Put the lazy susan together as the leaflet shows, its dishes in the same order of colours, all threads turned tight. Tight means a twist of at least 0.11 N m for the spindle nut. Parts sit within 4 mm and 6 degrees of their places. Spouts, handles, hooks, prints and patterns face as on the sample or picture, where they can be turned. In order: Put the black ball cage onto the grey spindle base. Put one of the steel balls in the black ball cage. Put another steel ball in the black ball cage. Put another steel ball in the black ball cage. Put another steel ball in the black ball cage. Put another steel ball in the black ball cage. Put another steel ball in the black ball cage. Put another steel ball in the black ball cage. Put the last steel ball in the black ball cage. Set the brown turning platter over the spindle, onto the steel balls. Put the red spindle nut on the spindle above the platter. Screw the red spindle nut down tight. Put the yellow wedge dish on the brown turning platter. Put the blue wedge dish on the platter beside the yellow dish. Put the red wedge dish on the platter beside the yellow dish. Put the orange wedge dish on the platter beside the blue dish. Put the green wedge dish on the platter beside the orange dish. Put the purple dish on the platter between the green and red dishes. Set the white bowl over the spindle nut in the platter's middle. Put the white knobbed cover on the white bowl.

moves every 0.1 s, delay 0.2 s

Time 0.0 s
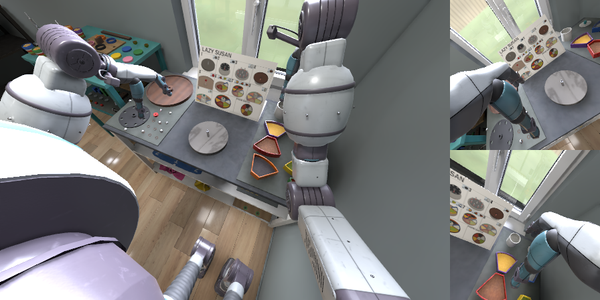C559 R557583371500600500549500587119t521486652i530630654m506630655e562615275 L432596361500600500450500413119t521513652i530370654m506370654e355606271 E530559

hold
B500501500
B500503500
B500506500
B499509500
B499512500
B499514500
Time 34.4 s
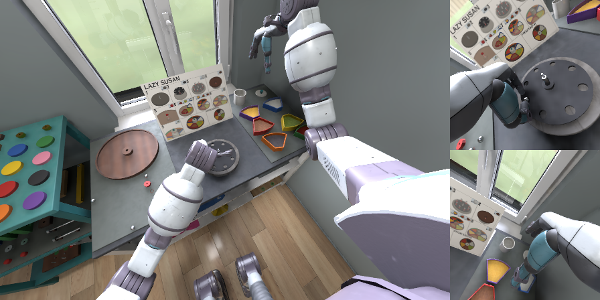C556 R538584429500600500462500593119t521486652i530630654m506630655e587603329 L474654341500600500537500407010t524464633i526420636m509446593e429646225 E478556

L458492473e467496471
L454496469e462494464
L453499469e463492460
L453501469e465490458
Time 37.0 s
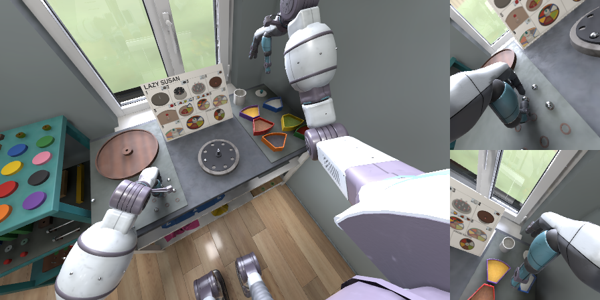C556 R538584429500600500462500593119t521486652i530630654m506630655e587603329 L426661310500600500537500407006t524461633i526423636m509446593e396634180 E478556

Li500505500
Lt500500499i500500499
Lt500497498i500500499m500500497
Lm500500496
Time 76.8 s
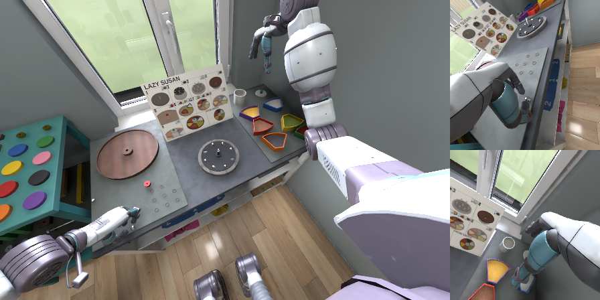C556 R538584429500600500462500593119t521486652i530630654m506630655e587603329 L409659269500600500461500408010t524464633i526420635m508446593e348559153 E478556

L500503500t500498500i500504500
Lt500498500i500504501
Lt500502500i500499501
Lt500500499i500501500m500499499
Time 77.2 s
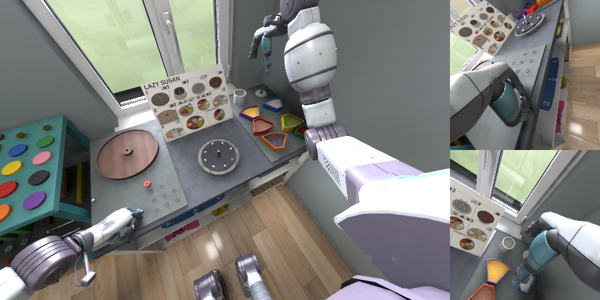C556 R538584429500600500462500593119t521486652i530630654m506630655e587603329 L410662269500600500461500408003t524459633i527425635m508446593e350563152 E478556

L499501499i500500499m500500497
Lt500498499i500502500m500501496
Li500502500m500500496
L500499500m500500496
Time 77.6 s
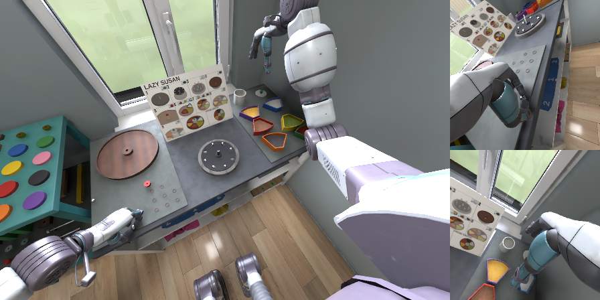C556 R538584429500600500462500593119t521486652i530630654m506630655e587603329 L410662269500600500461500408004t524460633i527426635m508446592e350563152 E478556

hold
L500499500t500498500
L500495500i500502499m500500499
L500491501
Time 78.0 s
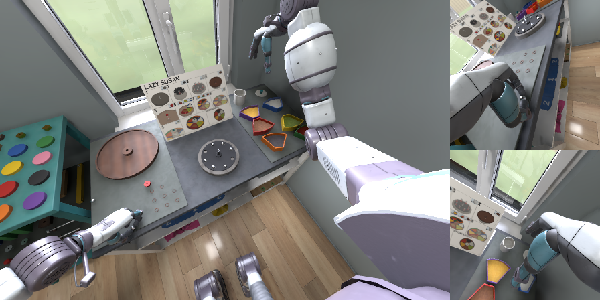C556 R538584429500600500462500593119t521486652i530630654m506630655e587603329 L410662268500600500461500408003t524459633i527427635m508446587e349562152 E478556

L502490502500496500500
L505490506500490500500e505511496
L512489516500485500500e511533498
L520488527500481500500e518557504
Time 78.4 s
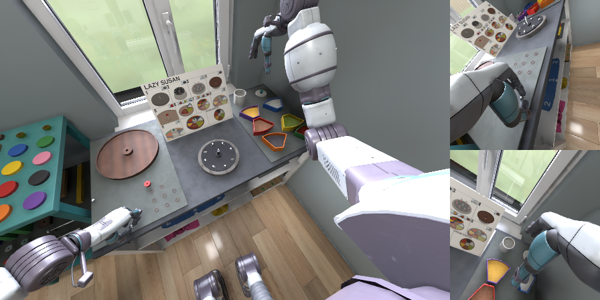C556 R538584429500600500462500593119t521486652i530630654m506630655e587603329 L410659269500600500463500407002t524459633i527427635m508446586e349561153 E478556

L526490535500482500500e528578512
L529492538500485500500e535584521
L531494540500487501500e539584532
L533494543501488501500
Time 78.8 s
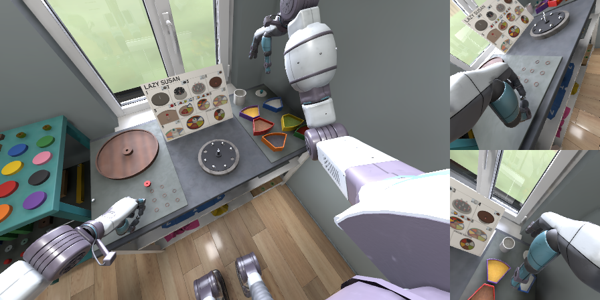C556 R538584429500600500462500593119t521486652i530630654m506630655e587603329 L417655278500600500486500401002t524459633i527427635m508446586e356581154 E478556

L534495545501489501500
L534495545500490501500
L534496544500491501500
L534497544500492500500
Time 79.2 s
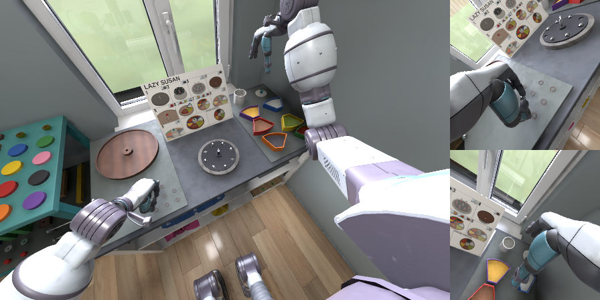C556 R538584429500600500462500593119t521486652i530630654m506630655e587602329 L430652296500600500504500400002t524459633i527427635m508446586e373614170 E478556

L534498544501492500500e541533556
L533498544501492501500
L533498544500491501500
L533498544500491500500
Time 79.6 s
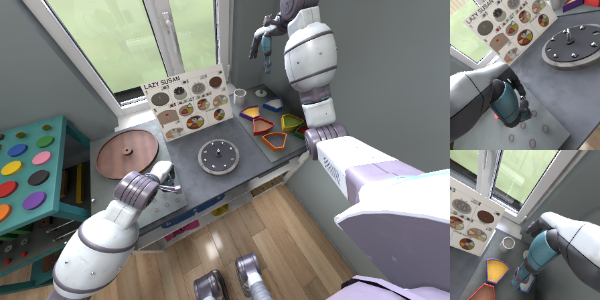C556 R538584429500600500462500593119t521486652i530630654m506630655e587602329 L443651314500600499517499401002t524459633i527427635m508446586e391633194 E478556

L534498544501490500500
L533499544501489501500e543509550
L533500543501487501500e536502553
L532501543501484501500e537498551
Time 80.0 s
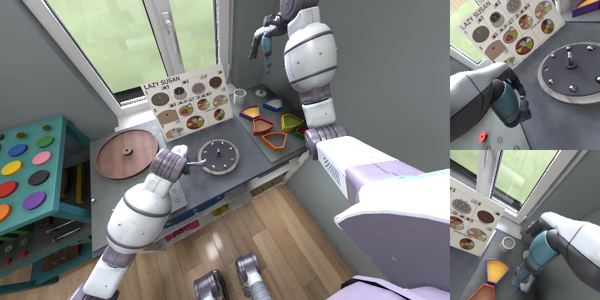C556 R538584429500600500462500593119t521486652i530630654m506630655e587602329 L457650333500600499530499405002t524459633i527427635m508446586e409641217 E478556

L528502537501483500500e540499541
L521503527501484500500
L512504515501487501500
L505503506501491501500
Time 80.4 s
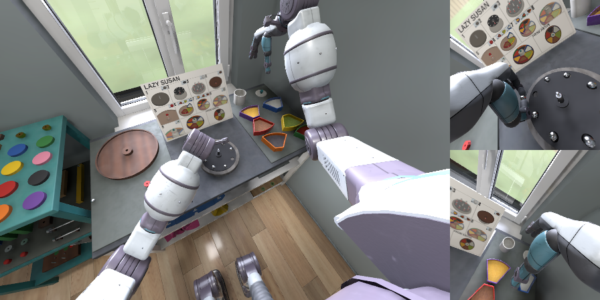C556 R538584429500600500462500593119t521486652i530630654m506630655e587602329 L470650350500600499550499413002t524459633i527427635m508446586e426641237 E478556

L501502502500495500500
L500502500500498500500
hold
hold
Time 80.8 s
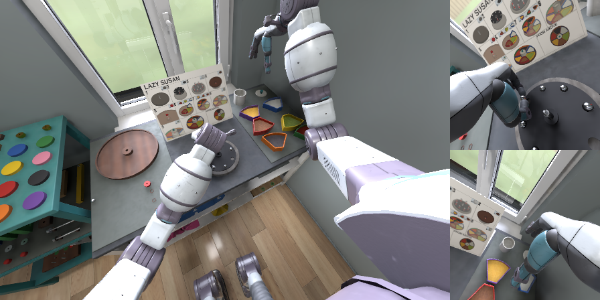C556 R538584429500600500462500593119t521486652i530630654m506630655e587603329 L473652354500600500562500421002t524459633i527427635m508446586e434641242 E478556

hold
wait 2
L499503500
L499506500
L499509500500499500500
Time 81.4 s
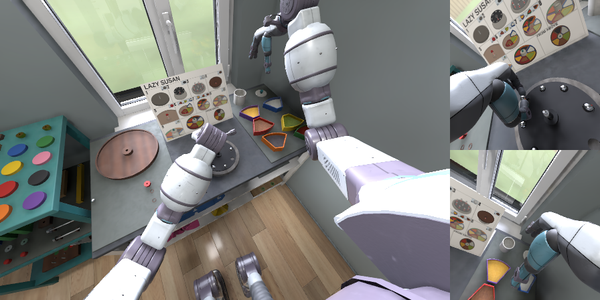C556 R538584429500600500462500593119t521486652i530630654m506630655e587603329 L473652354500600500562500422002t524459633i527427635m508446586e434642242 E478556

L500508500
L500507500t500499500i500501500
L500504500t500501500i500499500
hold
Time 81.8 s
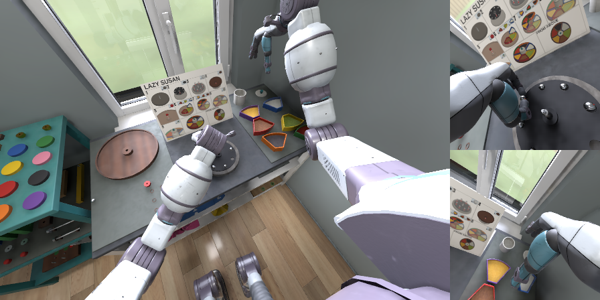C556 R538584429500600500462500593119t521486652i530630654m506630655e587603329 L473655354500600500563500422002t524459633i527427635m508446586e435642241 E478556

Lt500501500i500499500
Lt500502500i500499500
Lt500503500i499496500m500500502
Lt500503500i499495500m500500504
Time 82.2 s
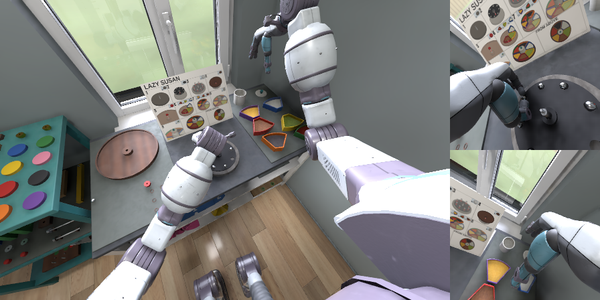C556 R538584429500600500462500593119t521486652i530630654m506630655e587603329 L473656354500600500563500422004t524460634i527426635m508446586e435642240 E478556

Lm500500505
Lm500500505
L500497500i500499500
L500492500
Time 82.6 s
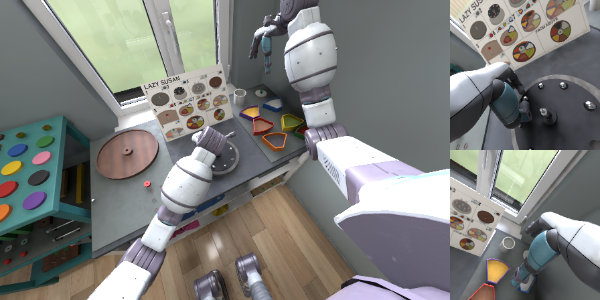C556 R538584429500600500462500593119t521486652i530630654m506630655e587603329 L473656354500600500563500422009t524463633i526421635m508446589e435642240 E478556

L495487498499502501500
L486485493497504503500e484495504
L473487487496505505500e473494499
L462489481496505505500e466495489
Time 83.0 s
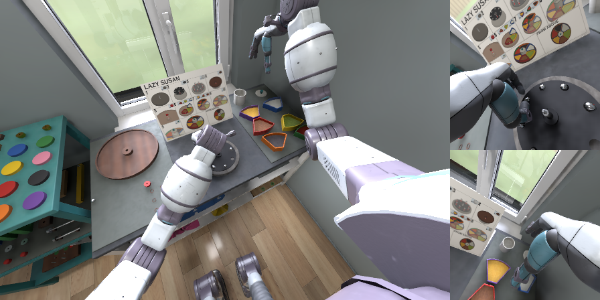C556 R538584429500600500462500593119t521486652i530630654m506630655e587603329 L472653354499600500562500421010t524464634i526420635m508446592e434642241 E478556

L454492476497504504500e463497480
L451493475497503503500e462496476
L451495474497503503500e462495473
L451495475498503503500e462493471
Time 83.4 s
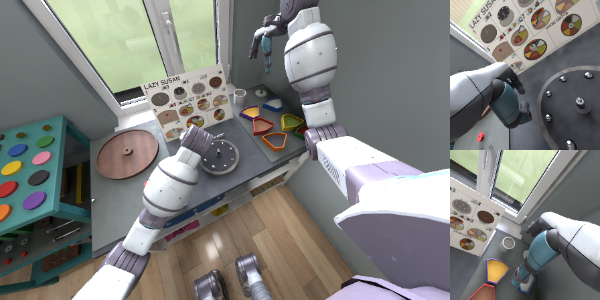C556 R538584429500600500462500593119t521486652i530630654m506630655e587603329 L458648346492600495556501417010t524464634i526420635m508446592e421640237 E478556

L450497474498502503500e463492469
L450497474498502502500e464490468
L450497474498502502500e464488466
L450498474498502502500e465486465
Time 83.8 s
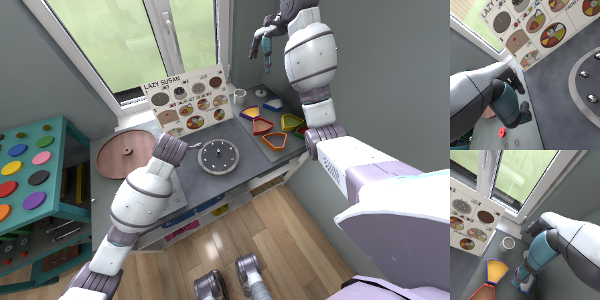C556 R538584429500600500462500593119t521486652i530630654m506630655e587603329 L437646336488599493553501415010t524464634i526420635m508446592e405637224 E478556

L450498475498502502500e466484463
L450498475499501502500e467482462
L450498474499501503500e468479461
L450499473499502502500e469477460
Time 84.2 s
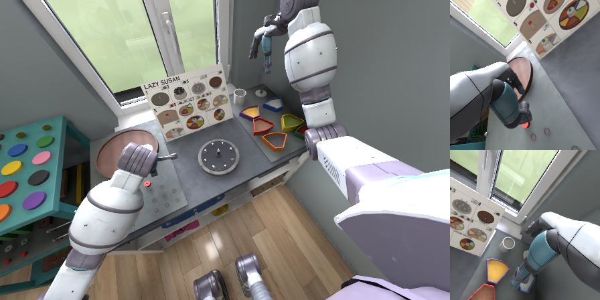C556 R538584429500600500462500593119t521486652i530630654m506630655e587603329 L416645325485598491550500413010t524464634i526420635m508446592e390632209 E478556

L450499474499502502500e470474460
L450500474498502502500e471472460
L450499474498502503500e473469460
L450500474499502503500e474466460
